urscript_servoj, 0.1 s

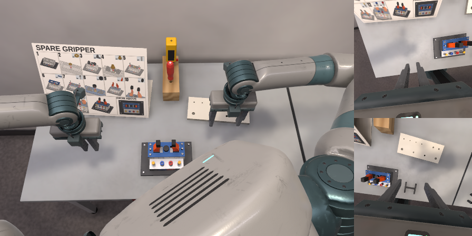R joints 63 56 -81 137 70 -92 97, 404 -250 211, 0 0 -100, -29 -96 0, 80. L joints 97 41 -121 129 77 -66 -108, 455 194 209, 0 0 -100, -29 -96 0, 23. Torso joints 931. Base. Camera 72 36 1053, 42 -15 -90, -31 -95 1
servoj([1.1045, 0.9758, -1.4117, 2.3980, 1.2259, -1.6002, 1.6872]) # right
rq_move(96) # right
servoj([1.6982, 0.7140, -2.1163, 2.2451, 1.3391, -1.1494, -1.8794]) # left
rq_move(209) # left
set_torso([0.931])
set_base([0.000, 0.000, 0.0000])

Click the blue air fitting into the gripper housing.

halt
